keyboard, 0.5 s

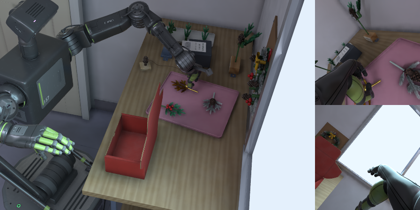R -242 927 746, 66 74 -12, 73 -67 -12, 96, tips 15 -12 123, 21 106 124, 4 106 125, -13 107 122, -28 104 102. L 220 1197 1363, -1 100 0, -48 0 -88, 10, tips 18 -29 106, 17 -65 107, 6 -43 74, -10 -40 66, -21 -39 60. Base. Camera 2051, 4 70 71, 100 -5 0

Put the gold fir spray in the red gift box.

L> f14
